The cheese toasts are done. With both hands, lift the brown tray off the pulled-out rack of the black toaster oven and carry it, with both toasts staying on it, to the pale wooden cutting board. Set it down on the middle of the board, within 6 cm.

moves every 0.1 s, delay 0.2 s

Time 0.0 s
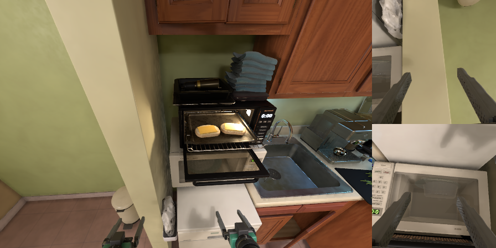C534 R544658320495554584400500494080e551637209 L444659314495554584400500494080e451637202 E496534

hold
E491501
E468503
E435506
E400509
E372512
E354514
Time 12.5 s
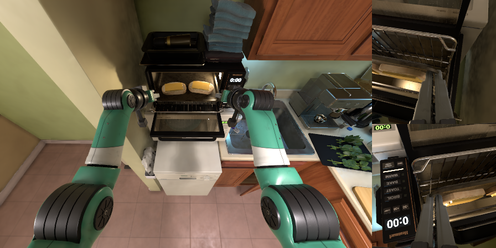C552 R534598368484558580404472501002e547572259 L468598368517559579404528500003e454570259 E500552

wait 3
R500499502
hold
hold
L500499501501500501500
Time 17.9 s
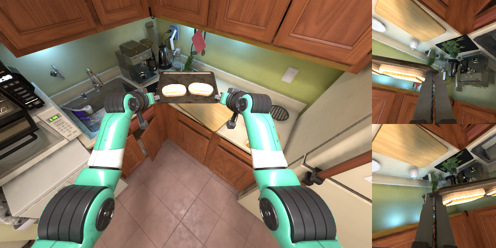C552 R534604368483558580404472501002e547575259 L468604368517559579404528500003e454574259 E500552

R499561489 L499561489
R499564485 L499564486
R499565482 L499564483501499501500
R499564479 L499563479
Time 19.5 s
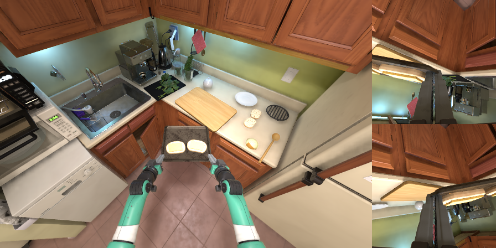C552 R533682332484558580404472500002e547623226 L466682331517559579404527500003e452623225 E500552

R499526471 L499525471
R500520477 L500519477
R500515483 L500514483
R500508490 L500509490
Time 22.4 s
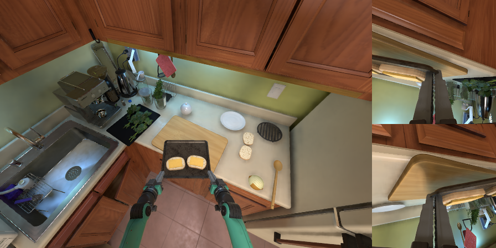C552 R533694318484558580404472501002e547629215 L466694317517559579404527500003e452629214 E500552

B554514479
B548513481
B541511484
B534510486
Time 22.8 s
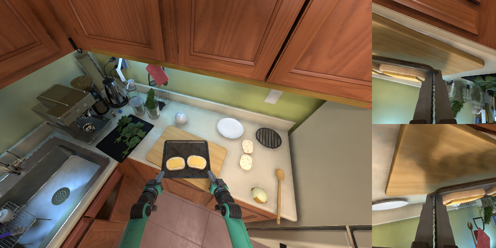C552 R533694318484558580404472501002e547629215 L466694317517559579404527500003e452629214 E500552

R500499501500500500500 B527508489
B519505492
R500499501 B511503496
hold
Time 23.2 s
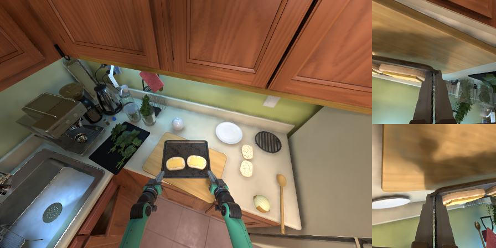C552 R533694318483558580404472500002e547629215 L466694317516559579404527500003e452629214 E500552

hold
hold
hold
hold
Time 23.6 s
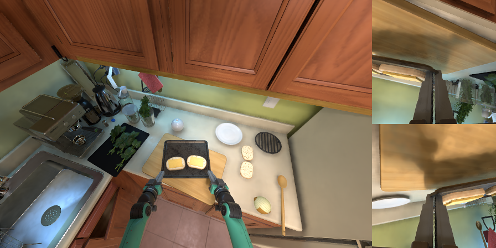C552 R533694318483558580404472500002e547629215 L466694317517559579404527500003e452629214 E500552

R500500502 L500500502
R500506502e500507501 L500506502e500507501
R500515502e500516501 L500515502e500516501
R500525501e500524502 L500524502e500524502
R500530501e500526503 L500529502e500526504
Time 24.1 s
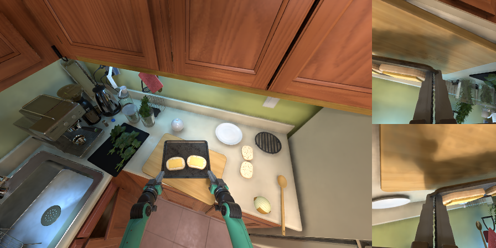C552 R533694318483558580404472500002e547630215 L466694317517559579404527500003e452630214 E500552

R500530502e500526504 L500529502e500526504
R500525502e500527501 L500525502e500527501
R500517502e500523498 L500517502e500523498
hold
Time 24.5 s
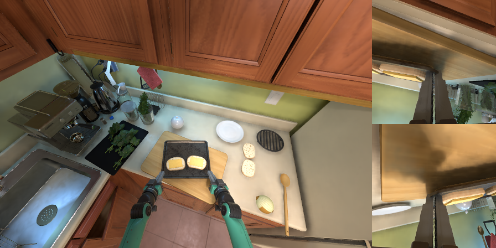C552 R533695318483558580404472500002e547629216 L466695317516559579404527500003e452630215 E500552

hold
hold
hold
hold
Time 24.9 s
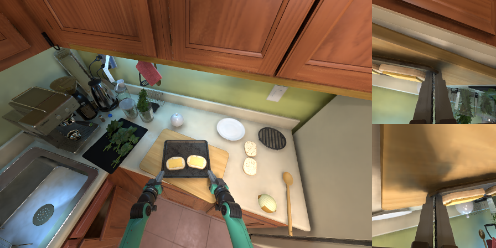C552 R533694318483558580404472500002e547629215 L466694317517559579404527500003e452629214 E500552

hold
R500501501 L499501502
R500504501 L499504502
R500506501 L499506502
R500506501 L499506502
R500507501 L500507501
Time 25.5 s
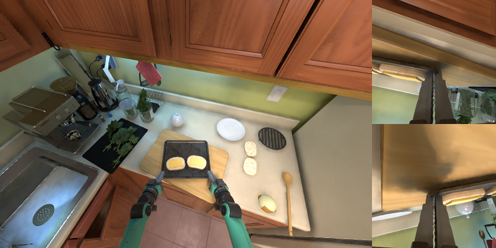C552 R533695318483558580404472501002e547628216 L466695317517559579404527500003e452629215 E500552

R500507501 L500508501
R500500499500500500500 L500499500
L500499498
hold
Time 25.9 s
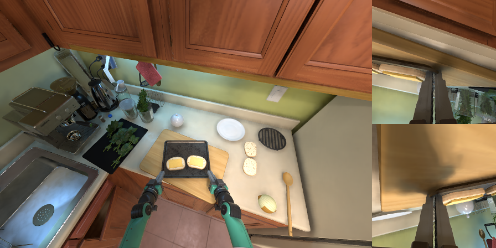C552 R533696319483557581404471500002e547628217 L466696318517557580404528500003e452628216 E500552

hold
hold
hold
R500501501498499499519 L499501501499500500518
hold
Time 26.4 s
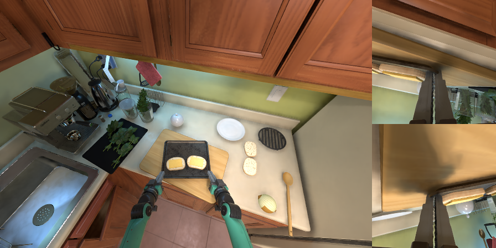C552 R533695318483557580404471500002e547628216 L466695318516558580404527500003e452629215 E500552

hold
R500500501500500499500 L500501500500500500500
hold
hold
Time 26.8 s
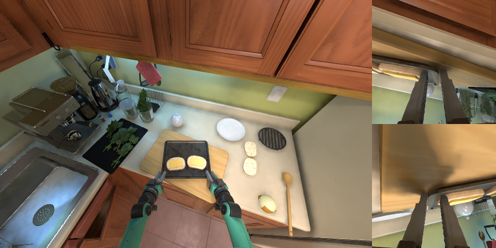C552 R533695318483558579404472500021e547628216 L466695318516558580404528500021e452628216 E500552

R501499500 L500499500
R501496500 L499496500
R502490499 L498491499
R503484498 L496484498
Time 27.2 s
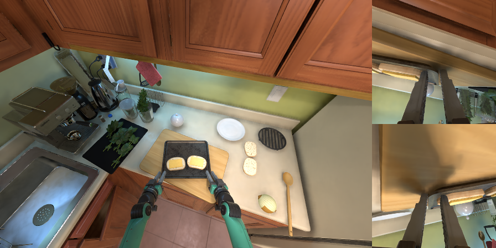C552 R533695318484558580404473500021e547628216 L466695318517558580404528500021e452628215 E500552

R505478494500500500515 L495477494500500500516
R505471490 L495471490
R505467483500500500540 L495467482500500500540
R505466475500500500540 L496466475500500500540
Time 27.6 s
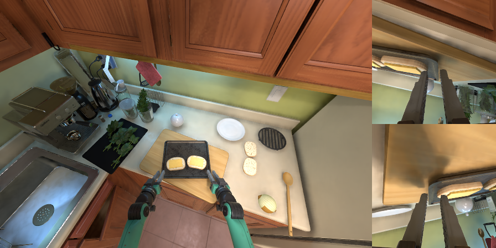C552 R534688317483558580404473500034e548631210 L465688316517558580404528500026e451631210 E500552

R505468467500500500532 L496468467500500500540
R504471461 L497471461
R503476460 L497476460
R503481462 L497481462
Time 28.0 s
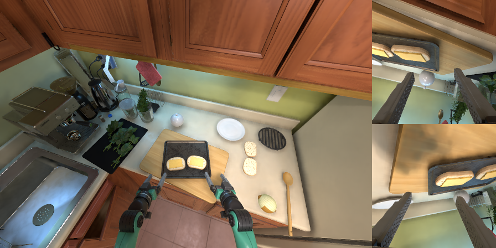C552 R536677307484559579404473500080e549634197 L463677306517558579404528500080e450634196 E500552

R502486469 L498486469
R501490478 L499490478
R500494486 L500494486
hold
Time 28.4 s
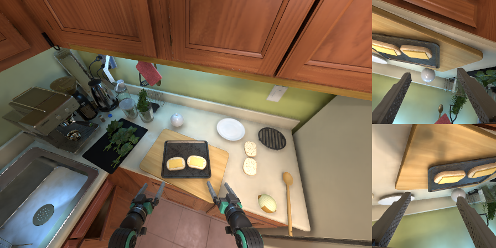C552 R537672295484558579404473500080e549635185 L463672295517558579404528500080e450635185 E500552

hold
hold
hold
hold
hold
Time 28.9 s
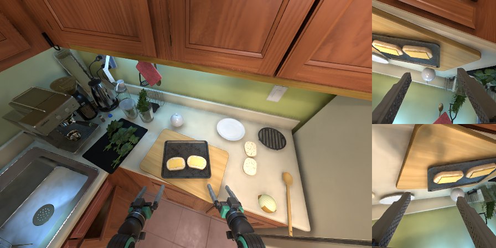C552 R537671294483558580404473500080e550635184 L463671293517558580404528500080e450635183 E500552

R500501500
R501501499
hold
hold
R500500500
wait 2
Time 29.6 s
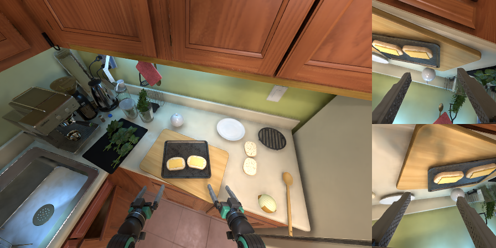C552 R537671293483558580404473500080e550635183 L463671293517558580404528500080e450635183 E500552

hold
hold
hold
hold
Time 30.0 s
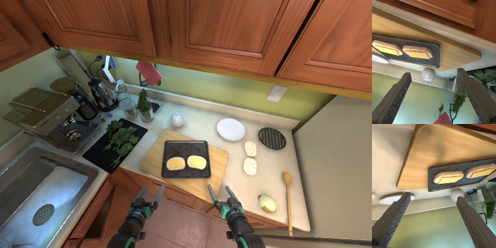C552 R537671293483558580404473500080e549635183 L463671293517558580404528500080e450635183 E500552

hold
hold
hold
hold
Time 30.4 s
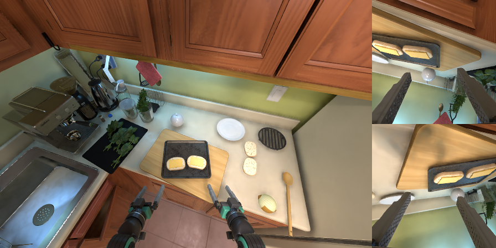C552 R537671293483558580404473500080e550635183 L463671293517558580404528500080e450635183 E500552

done
